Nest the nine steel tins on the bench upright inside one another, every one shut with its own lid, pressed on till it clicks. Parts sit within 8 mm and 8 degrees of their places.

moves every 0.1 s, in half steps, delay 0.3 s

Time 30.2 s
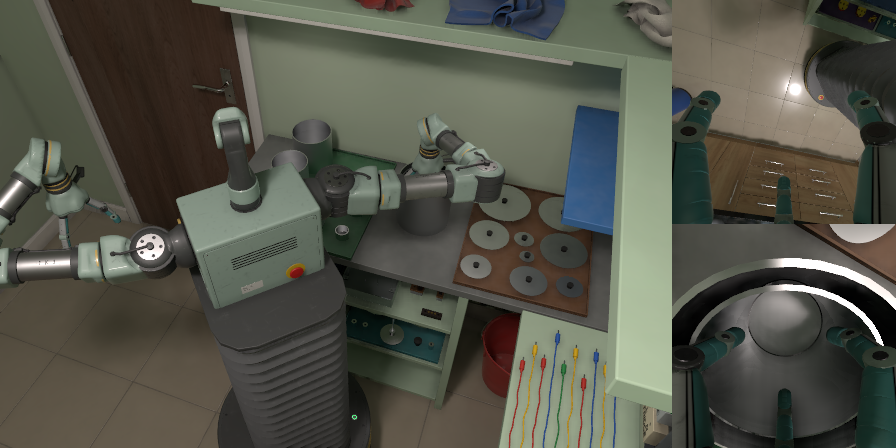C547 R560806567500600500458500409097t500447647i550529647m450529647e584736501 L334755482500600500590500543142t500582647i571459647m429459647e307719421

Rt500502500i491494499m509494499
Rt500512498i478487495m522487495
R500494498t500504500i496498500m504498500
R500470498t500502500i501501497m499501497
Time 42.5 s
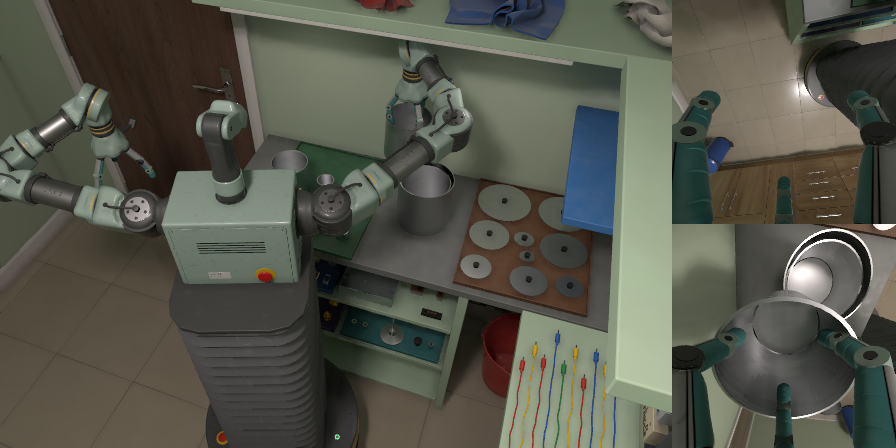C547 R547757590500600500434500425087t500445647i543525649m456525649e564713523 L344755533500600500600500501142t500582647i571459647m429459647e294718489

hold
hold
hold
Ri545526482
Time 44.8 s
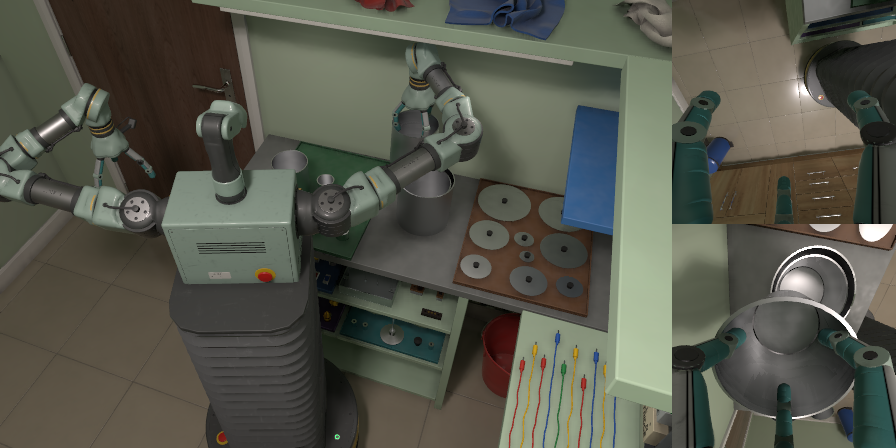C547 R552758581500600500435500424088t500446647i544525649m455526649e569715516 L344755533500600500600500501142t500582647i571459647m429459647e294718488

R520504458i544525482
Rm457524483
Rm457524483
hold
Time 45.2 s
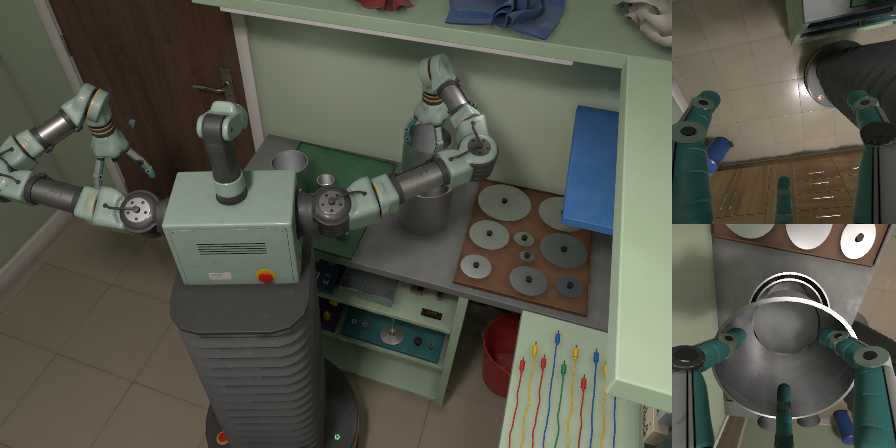C547 R559761568500600501436500423088t500446647i544525649m455526649e576718503 L345754532500600500600500501142t500582647i571459647m429459647e294718489

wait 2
Ri543525482
Rm458524483
hold
Ri544525483
Rm458524483
hold
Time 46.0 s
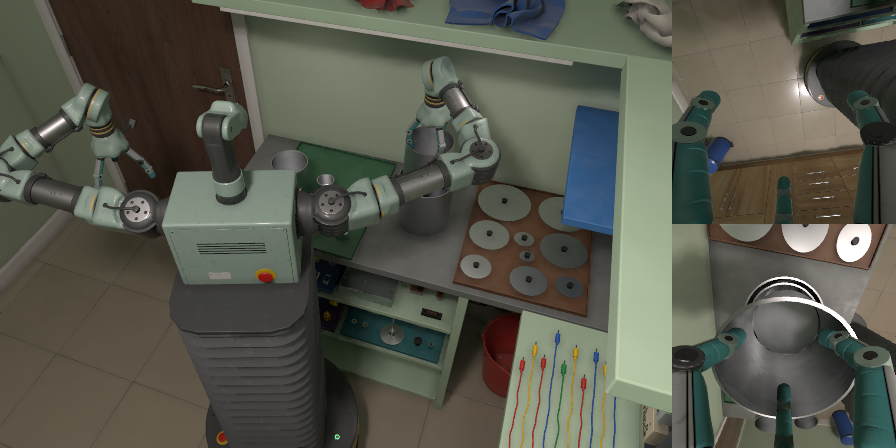C547 R560761566500600500436500423087t500446647i544525649m456525649e577719500 L345755533500600500600500501142t500582647i571459647m429459647e294718489

hold
hold
hold
hold
hold
hold
hold
hold
Rm459524483
hold
hold
hold
hold
hold
Rm458524483
Ri544526482m457524483
hold
hold
hold
hold
Rm457525483
hold
Rm456525483
hold
hold
hold
hold
Ri544526482
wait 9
R504504500
R508514502m457525483
R508526502
R506536502
R502544500
R500550498i544526482
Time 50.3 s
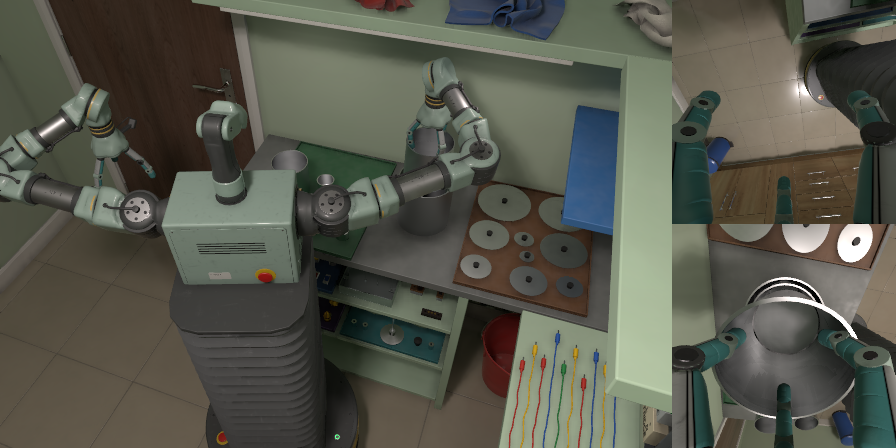C547 R561762567500600500436500423088t500446647i543525649m455526649e577720500 L344755533500600500600500501142t500582647i571459647m429459647e294718489

R498554498m458524483
R498554498
R498556498
R498556496m459524483
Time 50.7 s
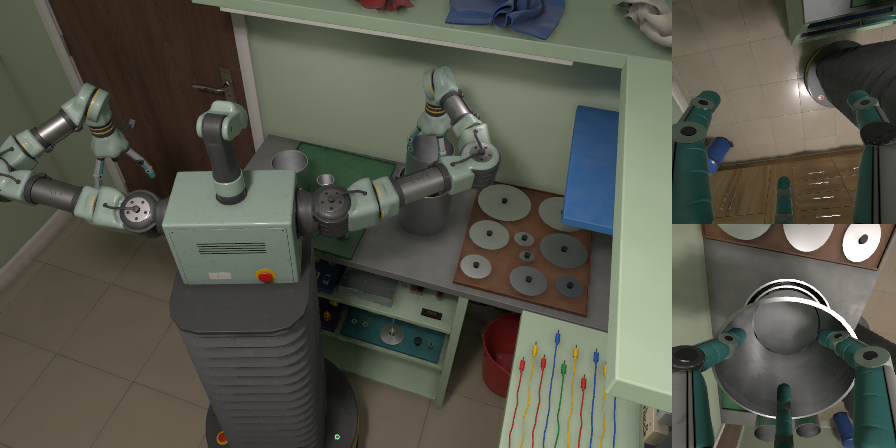C547 R561770567500600500436500423088t500446647i543525649m455526649e578722500 L345754533500600500600500501142t500582647i571459647m429459647e294718489

R500556496
R500556496
R498556498
R498556498500498500500
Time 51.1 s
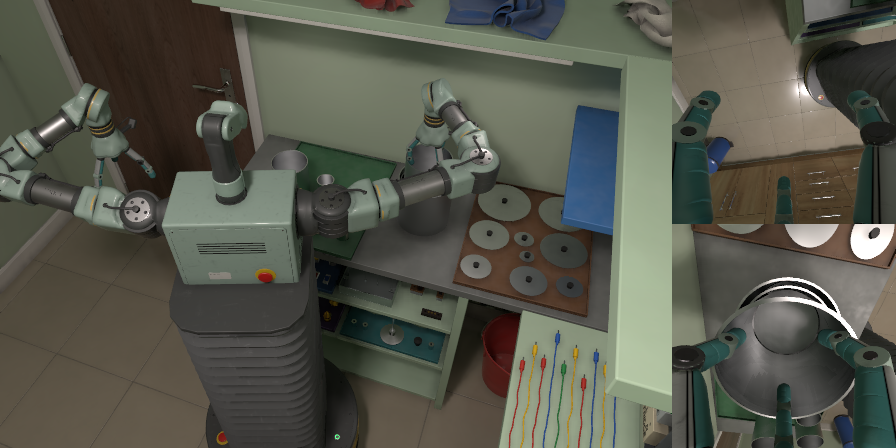C547 R561779567500600500436500423088t500446647i543525649m455526649e578725499 L345755533500600500600500501142t500582647i571459647m429459647e294718489

R498556498
R498554498
R498554498
R498554498
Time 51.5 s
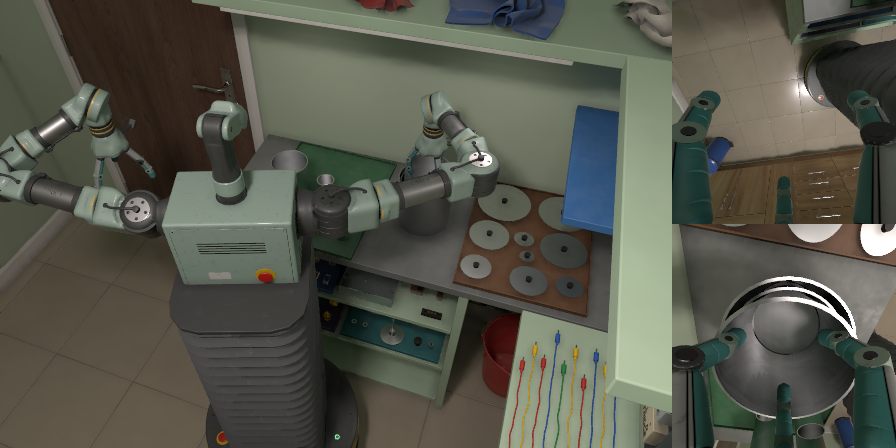C547 R561789567500600500436500423088t500446647i543525649m456525649e579728498 L345754533500600500600500501142t500582647i571459647m429459647e294718489

R500552498
R500548498
R500542498
R498536496t500489499i518511495m482511495
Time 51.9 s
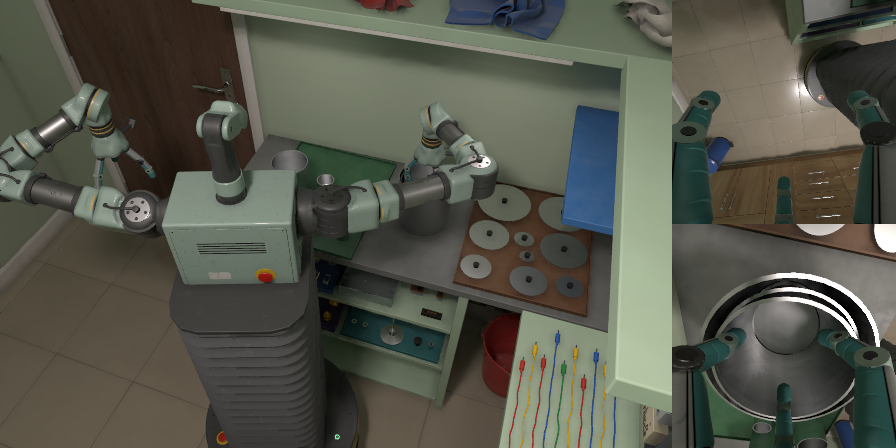C547 R561798567500600500436500423088t500446647i543525649m456525649e578731499 L345754533500600500600500501142t500582647i571459647m429459647e294718489

R498524498t500508498i498499495m502499497
Rt500511498i493496493m507496495
R500508498t500512495i491493489m509493491
Rt500510494i494495494m510493490
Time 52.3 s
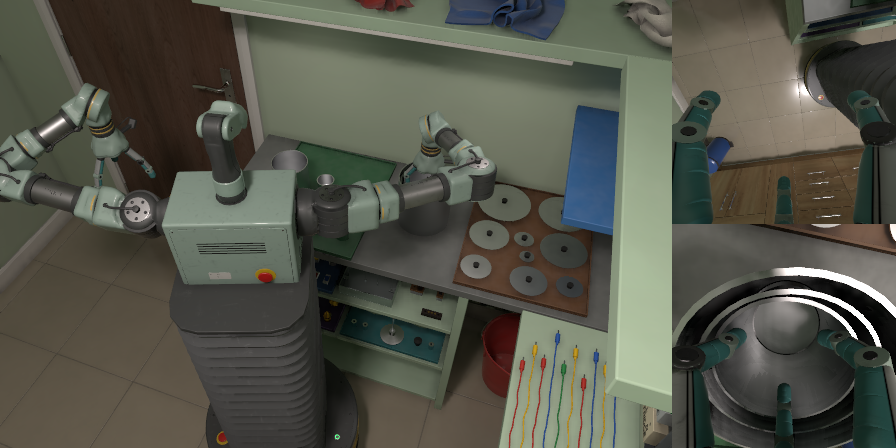C547 R561805567500600500436500423085t500447647i542525648m457526648e578733500 L345754533500600500600500501142t500582647i571459647m429459647e294718489

Ri495496494m505497494
Rt500506494i496498495m504497494
R500496496
Rm502499497
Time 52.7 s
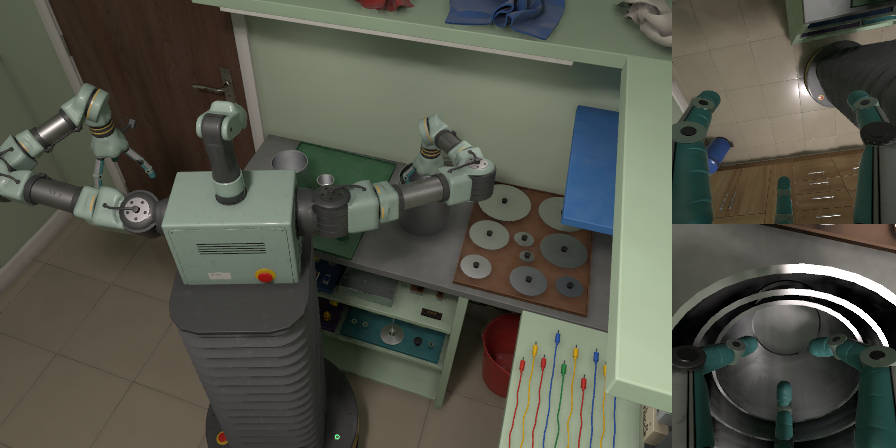C547 R561807567500600500436500423059t500461641i532519638m469518638e578734500 L344755533500600500600500501142t500582647i571459647m429459647e294718489

Rt500502497
R500482498t500509497i493496499m507496499
R500458498t500510497i491494499m509495499
R498426500t500509499
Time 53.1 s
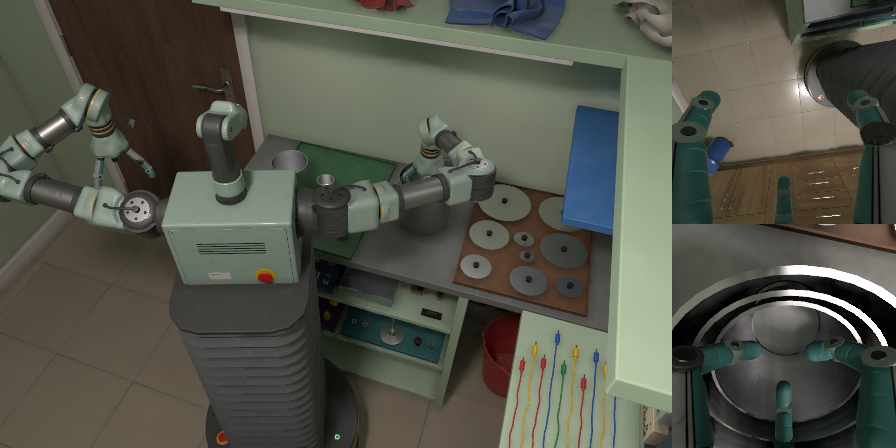C547 R561806567500600500436500423051t500466636i528517634m472516634e578734500 L344755533500600500600500501142t500582647i571459647m429459647e294718489

R498400500
R504388496t500501498i493497497m507496497
R516390486t500500499i499500500m501500500
R540404470t500502498i497499498m503498498
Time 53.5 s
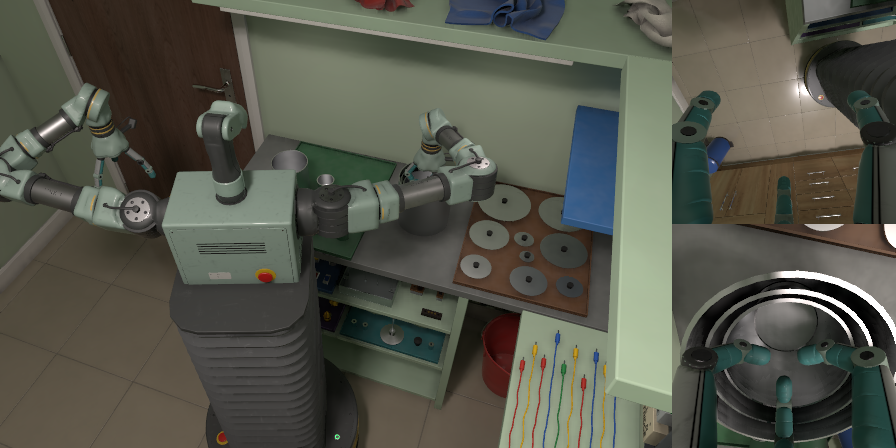C547 R561800567500600500436500423031t500476633i521511633m479512633e578733499 L345755533500600500600500501142t500582647i571459647m429459647e294718489

R570416453500498500500t500505499i496497498m504497498
R599432437500496500500t500501501i502501501m498501501
R617446425
R625462419500496500500
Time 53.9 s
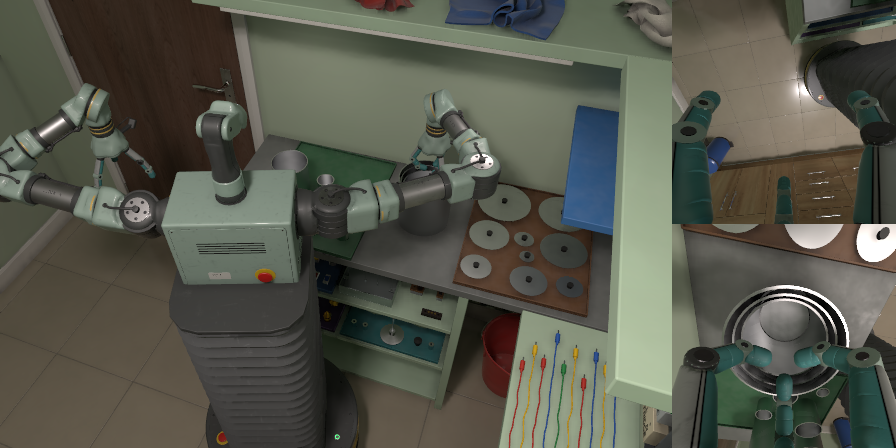C547 R564784565500600500436500423025t500478631i517510631m483510631e579728497 L344755533500600500600500501142t500582647i571459647m429459647e294718489

R629474415500496500500
R619486421498496500500
R603494431498496500500
R574500449
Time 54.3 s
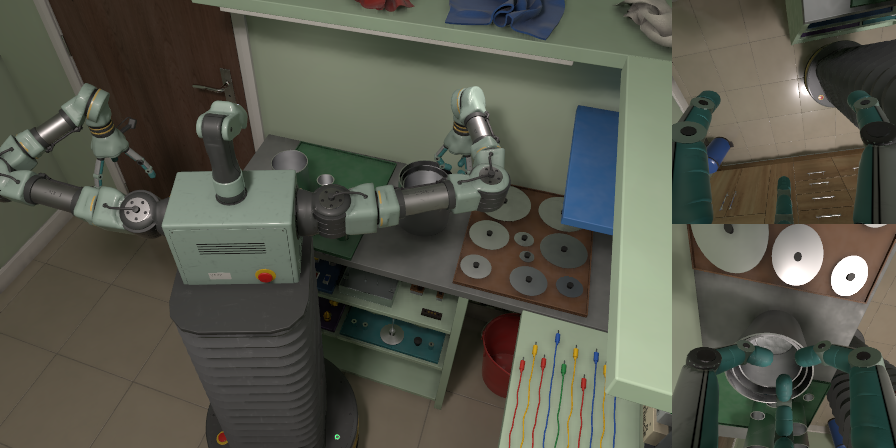C547 R582776554500600501438500422027t500479632i519511632m481511632e582727486 L345754532500600500600500501142t500582647i571459647m429459647e294718489

R544500470
R518500486500498498500
hold
hold
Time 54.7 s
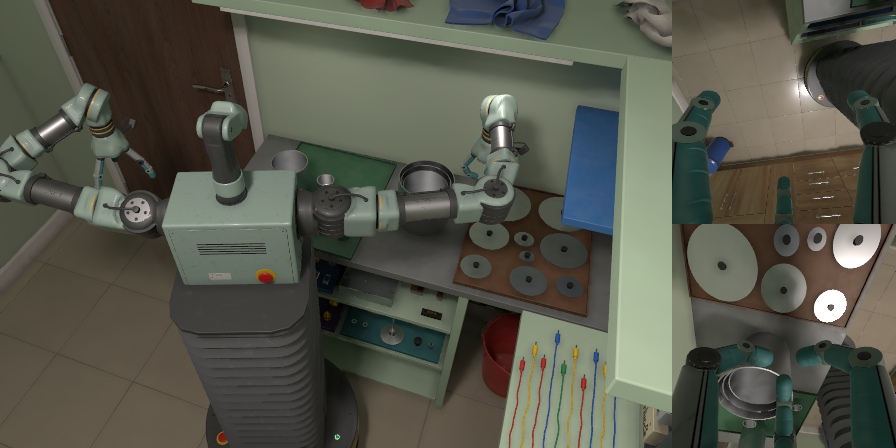C547 R598775544499600500440500420028t500479632i519511632m481511633e583729477 L345754533500600500600500501142t500582647i571459647m429459647e294718489

R498496498
hold
R498502496 L498504496
R498512498e500518504 L498514498e500516502
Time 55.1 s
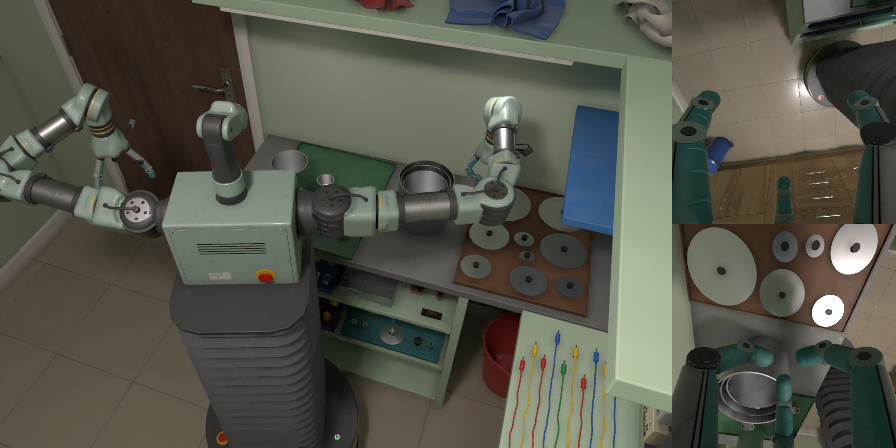C547 R599775544500600500440500420028t500479632i519511632m481511633e583729476 L345755533500600500600500501142t500582647i571459647m429459647e294718489

R498528498e500534504 L498530498e500532502
R498544498e500552504 L498546498e502548504
R498556498e500560504 L500558498e500560502
R498568498e500564502 L500568498e500564502
R500572498e500564502 L500572498e500568500
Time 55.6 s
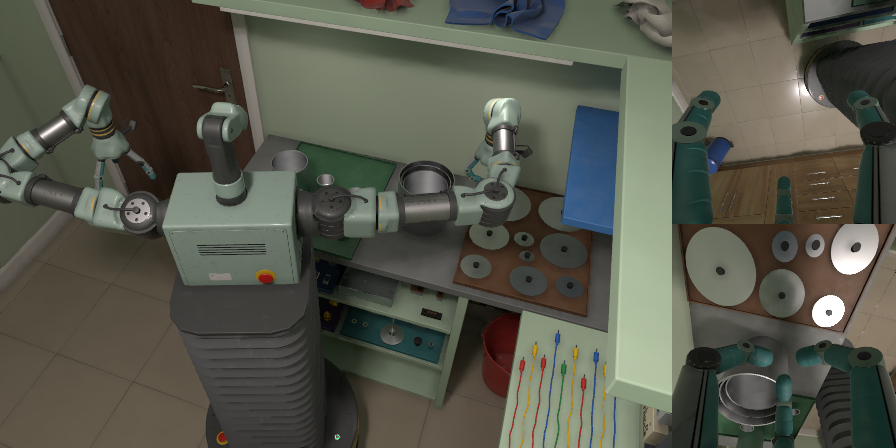C547 R599777543500600500440500420028t500479632i519511632m481511633e583730476 L344757533500600500600500501142t500582647i571459647m429459647e294720489

R500568498e500564502 L498568496e500566500
R498564498e500564502 L498566496e500566500
R498560498e500564502 L498560498e500564502
R498558498e500564502 L498560498e500562502
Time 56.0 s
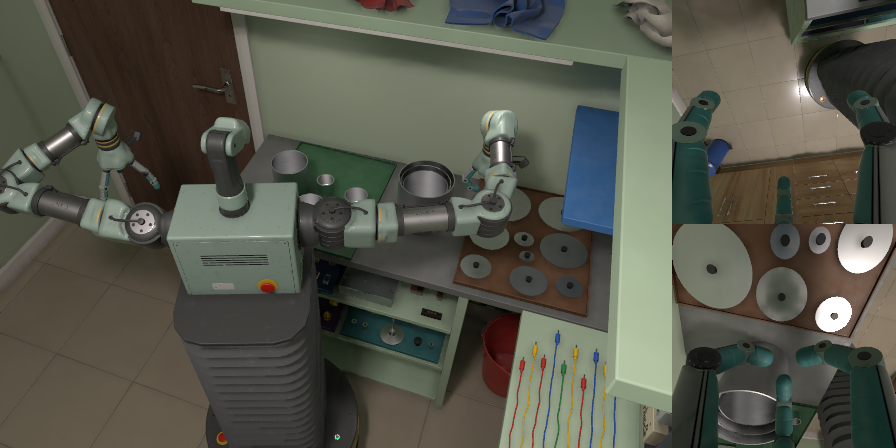C547 R599788543500600500440500420028t500479632i519511632m481511633e583740476 L345767533500600500600500501142t500582647i571459647m429459647e294729489

R498560498e500562502 L498560498e500562502
R500556498e500560504 L498556498e500560502
R498556498e500560502 L498558498e500560502
R500554498e500560504 L498556498e500558502
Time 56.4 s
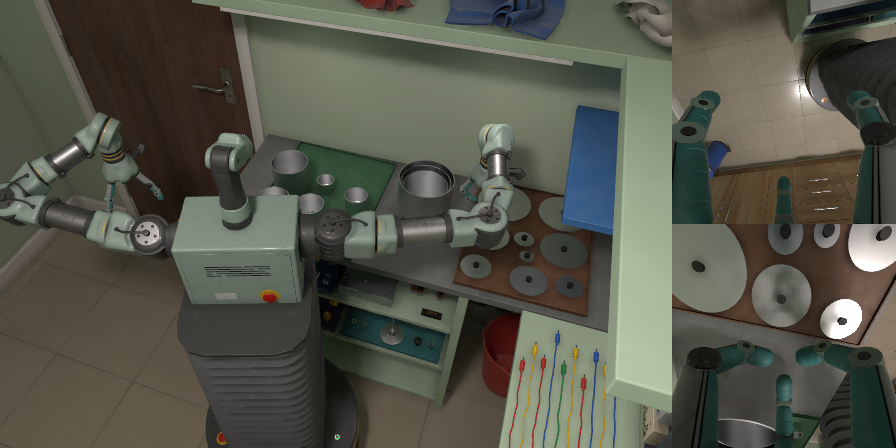C547 R599798543500600500440500420028t500479632i519511632m481511633e583750476 L345777533500600500600500501142t500582647i571459647m429459647e294740488

R498558498e500560502 L498560498e500560502
R498556498e500558502 L500558498e500558502
R498554498e500556502 L500556498e500556504
R498550498e500556502 L500552498e500554502
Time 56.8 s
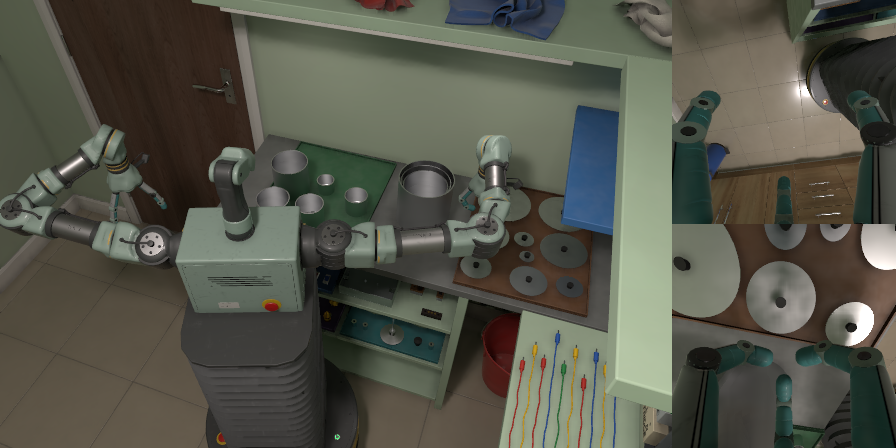C547 R599807543500600500440500420028t500479632i519511632m481511633e583760476 L344787533500600500600500501142t500582647i571459647m429459647e294749488

R500548498e500556504 L498550498e500554504
R500542498e500556504 L498544498e502552504
R498532498e500544504 L498532498e502542504
hold
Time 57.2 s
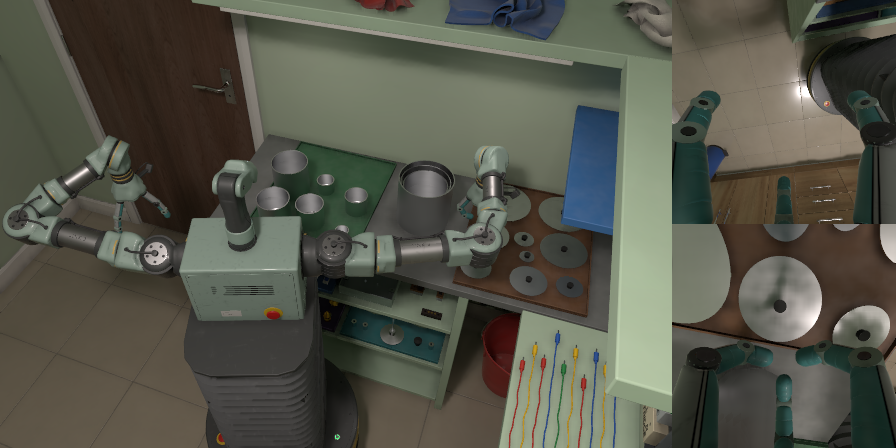C547 R599817543500600500440500420028t500479632i519511632m481511633e583769476 L345796533500600500600500501142t500582647i571459647m429459647e294758488

hold
hold
hold
R518502486
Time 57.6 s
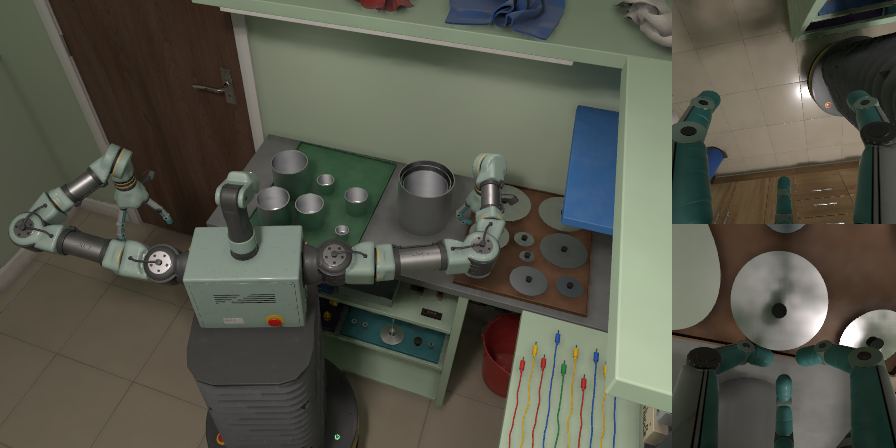C547 R599823543500600500440500420028t500479632i519511632m481511633e583776476 L345802533500600500600500501142t500582647i571459647m429459647e294765489

R542506472
R572510453500498500500
R595514439
R609514429500496500500
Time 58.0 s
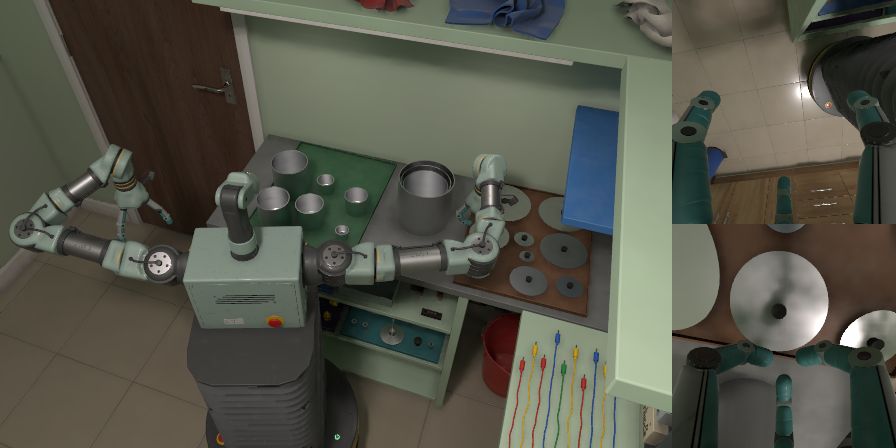C547 R600823543500600500440500420028t500479632i519511632m481511633e583776476 L344802533500600500600500501142t500582647i571459647m429459647e294765489

R615514427
R615510427500496500500
R611508427500496498500
R595504437
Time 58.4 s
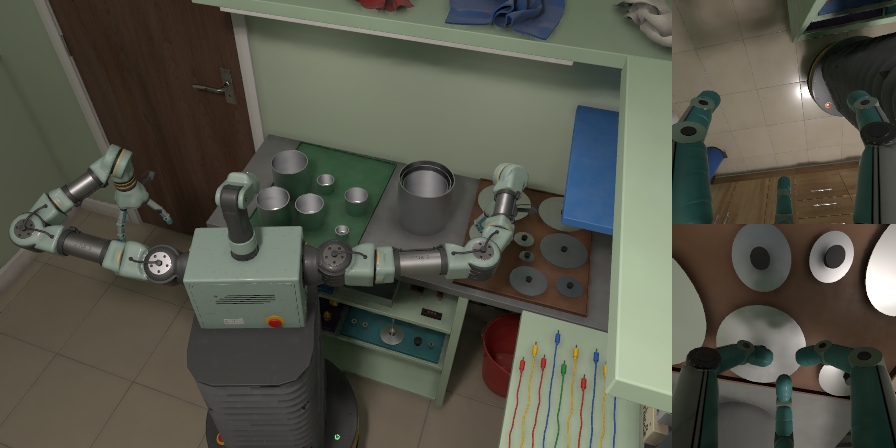C547 R615825534499600500441500419028t500479632i519511632m481511633e583777472 L345802532500600500600500501142t500582647i571459647m429459647e294765489

R572504449 L498500498
R544502468
hold
hold
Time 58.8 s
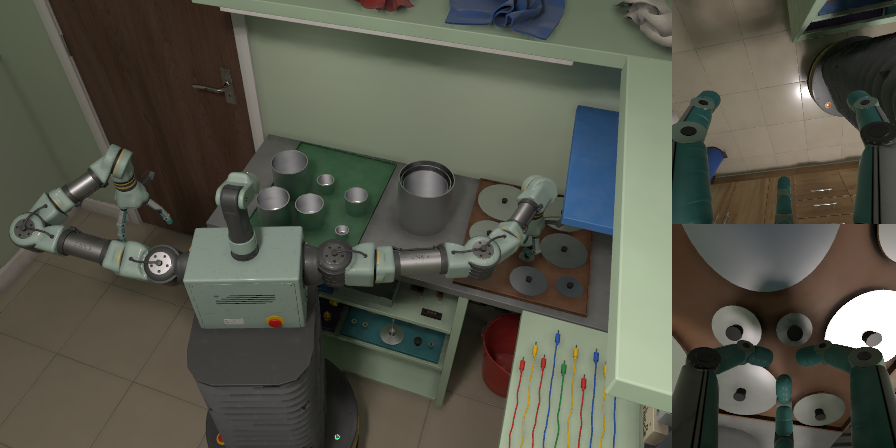C547 R632827523499600500443500418028t500479632i519511632m481511633e583777473 L345802533500600500600500501142t500582647i571459647m429459647e294765489

hold
R498496498
hold
R498504498
R498520498
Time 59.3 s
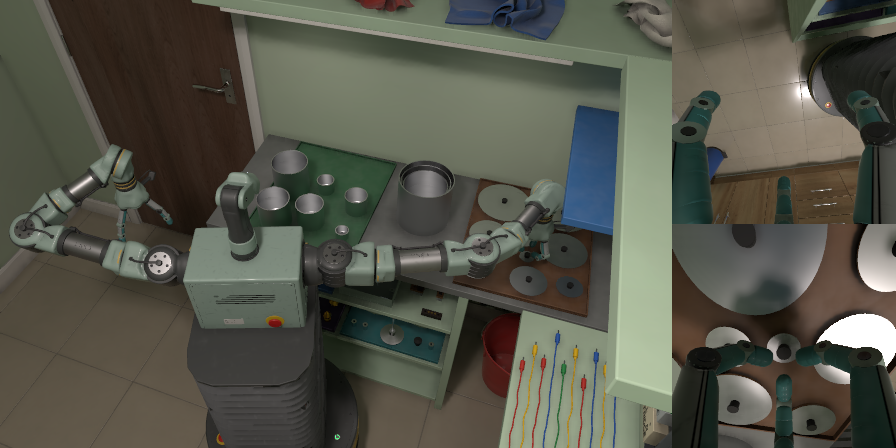C547 R636828521500600500443500418028t500479632i519511632m481511633e583776475 L345802533500600500600500501142t500582647i571459647m429459647e294765489

R498534498
R498536498
R498528498t500505500i496498500m504497500
R498516498
Ri496498500m504497500
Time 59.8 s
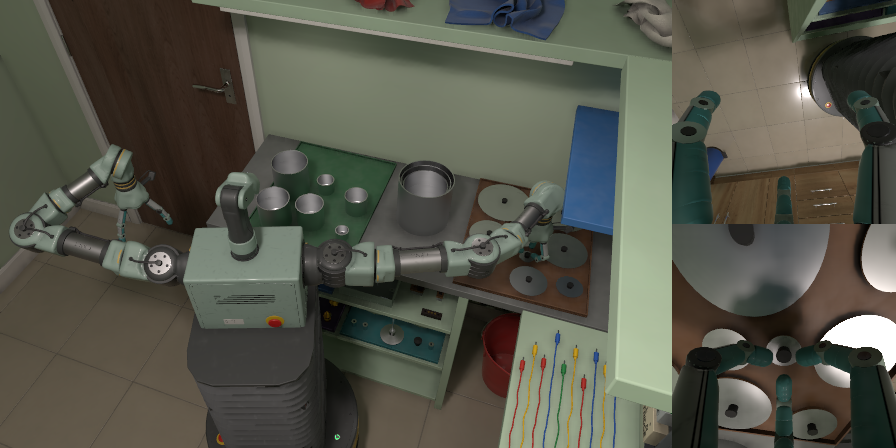C547 R636830521500600500443500418028t500479632i519511632m481511633e583777475 L345802533500600500600500501142t500582647i571459647m429459647e294765489

Rt500504500i496498500m505498500
Ri496498500m505498500
Rt500501500i496497500m505498500
Rt500500499i497498498m503498498
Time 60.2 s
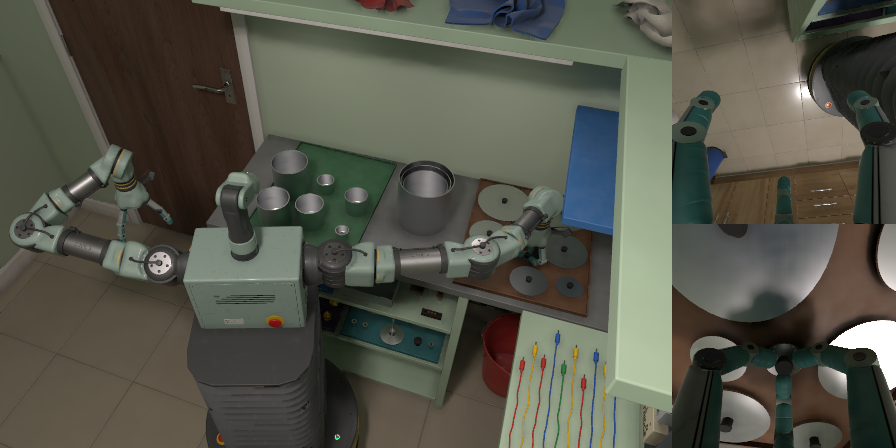C547 R636834521500600500443500418020t500483632i516509632m484509633e583777474 L345802533500600500600500501142t500582647i571459647m429459647e294765489

Rt500504497i493496495m506496495
R498494500t500507495i490495492m510494492
R492472500t500508495i490495492
R480446502
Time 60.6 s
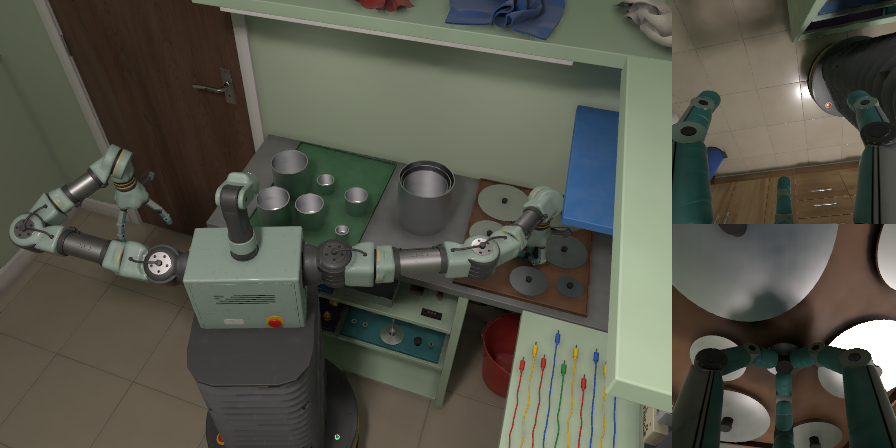C547 R636834521500600500443500418015t500484633i514508633m487507633e583777474 L344802532500600500600500501142t500582647i571459647m429459647e294765489

R452418506t500506496i491495494
R422404509500496500500
R392408509500486500500
R370424505500474500500
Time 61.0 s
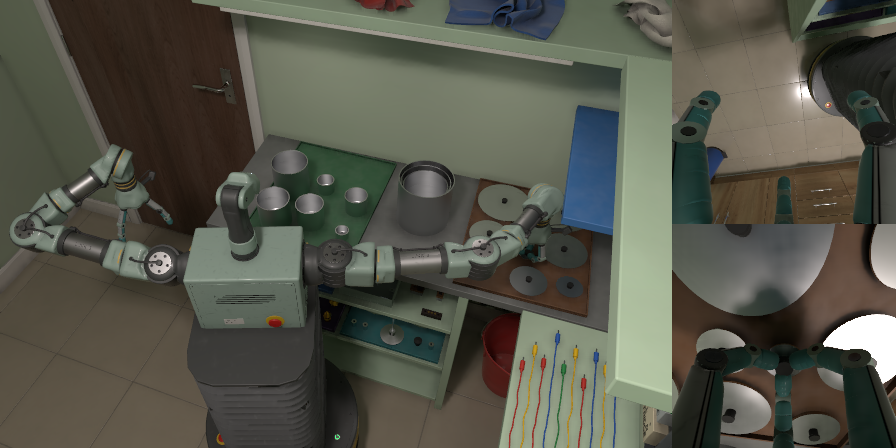C547 R634830521500600500443500418013t500485631i513508631m487506632e583777473 L345802533500600500600500501142t500582647i571459647m429459647e294765489

R354448497500464500500
R344466493498456502500e495492436 Le500500500
R342482489498450502500e493488442
R340492489498448502500e494492454
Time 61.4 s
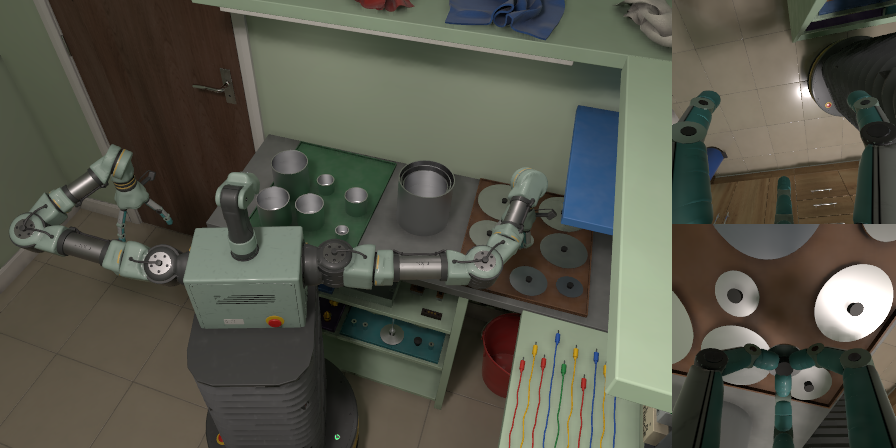C547 R619817523501600501450501414013t500485631i513507631m487506632e583777466 L345802532500600500600500501142t500582647i571459647m429459647e294765489

R340498489500446502500
R340500493500446504500
R340500497500446504500
R340496505498448504500
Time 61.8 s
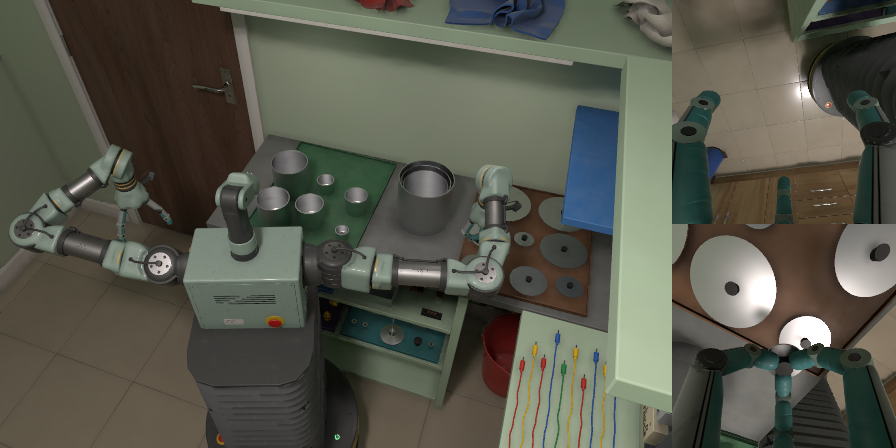C547 R595814522501600500473501404013t500485631i513507631m487506632e582776456 L344802533500600500600500501142t500582647i571459647m429459647e294765489

R342490517498452502500
R344484529498458502500
R348482545500470502500
R351482555500482502500
